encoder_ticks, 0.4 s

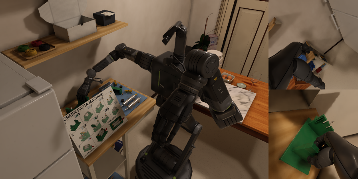R joints 122 104 -143 89 107 -32 -62, 341 -597 83, 13 -23 -97, 88 48 1, 17, tips 15 31 125, 21 63 125, 4 63 125, -12 63 122, -27 66 109. L joints 113 36 -48 63 63 -113 17, 514 322 622, 0 0 -100, -100 0 0, 96, tips 15 12 123, 21 -106 124, 4 -106 125, -13 -107 122, -28 -104 102. Torso joints 362. Base. Camera 870 550 1090, -55 -58 -61, -72 69 -2
3431,3235,421,3058,3270,1686,1348,17,15,31,125,21,63,125,4,63,125,-12,63,122,-27,66,109,3338,2458,1501,2766,2762,757,2241,96,15,12,123,21,-106,124,4,-106,125,-13,-107,122,-28,-104,102,362,0,0,2048

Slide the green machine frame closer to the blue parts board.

3431,3235,420,3057,3271,1686,1347,0,15,39,124,21,57,125,4,57,125,-12,57,122,-27,58,109,3338,2458,1501,2766,2762,757,2241,96,15,12,123,21,-106,124,4,-106,125,-13,-107,122,-28,-104,102,362,0,0,2048
